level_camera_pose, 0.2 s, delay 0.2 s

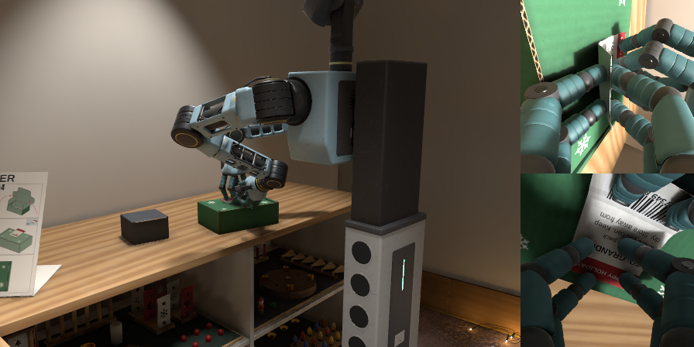R -94 376 1593, -1 100 1, -53 0 -85, 19, tips 18 -19 131, 19 17 129, -19 19 131, -19 -19 131. L -57 364 1533, -48 49 73, -26 -87 41, 0, tips 19 5 131, 19 -7 130, -19 -6 130, -19 6 130. Base. Camera 1230, 0 18 98, 100 0 0
R477594648499600501447500415019t500500500i500500500m500500500r500500500 L486591633452549573474413541000t500500500i500500500m500500500r500500500 B500500500

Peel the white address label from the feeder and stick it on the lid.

R477596648499600502447501415024i500505504m500501499 L486591633452548573474412541000t500492496i500510496m500509496r500490495
